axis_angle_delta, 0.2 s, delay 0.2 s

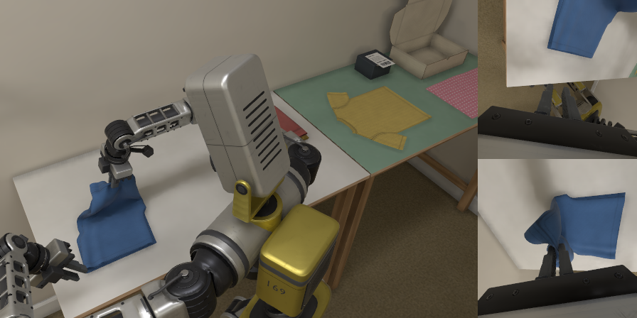R 526 -13 150, 27 3 -96, -89 40 -24, 8. L 399 241 110, -22 -52 -83, -34 -75 56, 18. Base. Camera -264 576 1100, 39 -63 -67, -83 -56 4

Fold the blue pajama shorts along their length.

right position: 2.1 0.1 0.0; rotation: -0.29 -0.94 0.17 0.2; gripper: 0.4
left position: 0.0 0.0 0.0
base: -2.1 0.0 0.0
